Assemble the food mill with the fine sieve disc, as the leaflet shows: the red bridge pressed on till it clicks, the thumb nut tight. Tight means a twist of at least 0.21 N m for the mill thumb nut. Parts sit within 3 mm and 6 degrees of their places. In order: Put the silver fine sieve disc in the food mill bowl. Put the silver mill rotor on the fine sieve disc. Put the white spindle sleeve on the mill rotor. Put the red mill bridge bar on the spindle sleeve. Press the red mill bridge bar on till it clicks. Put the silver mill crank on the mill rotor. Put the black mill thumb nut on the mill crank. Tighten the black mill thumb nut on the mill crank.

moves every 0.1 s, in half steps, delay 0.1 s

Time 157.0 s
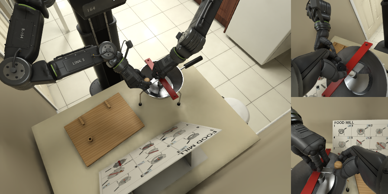C562 R501668364563575522533500406016t513523604i520550605m505553605r492535547l482534543e398628346 L516669374500600500597500526019t516476604i521444605m504446604r492465548l482466543e564613445

Rl500501500
Rt500513496
Rt500512497m499495498 L499498504498506499500t497473489i498518494r500499500
hold
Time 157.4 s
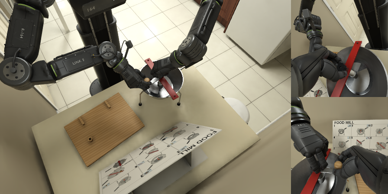C562 R501668364563575522533500406016t513523604i520550605m506553605r492536547l481535543e398627346 L515669374500600500600500499019t516476604i520444605m505446604r491465547l482465542e561614440

hold
hold
Rt500506499i500499500m500498500 L499498504500498500500t497486496i498509498m500506498
Rt500501500i500501500m501500500 L499498504500494500500t501500500i499500500m500501500
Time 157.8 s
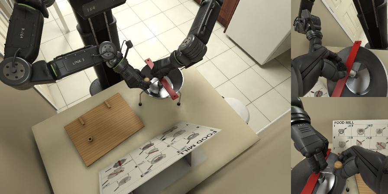C562 R501668364563575522533500406016t513522605i520550605m505553605r492536547l481535543e398627346 L515669374500600500600500498019t516477604i521444606m505446605r491464547l482465542e561614440

Rt500499500m500501500 L499498504501492498500t500501500i500499500m500499500
Rt500499500i500502500m500502500 L499498504501484498500t500501500i500499500m500498500
Rt500498500i500502500m500502500 L499498502501452498500t499501500i500498500m500498500
Rt500498500i500503500m500503500 L499500502500416500500t499502500i500498500m500497500e527484553
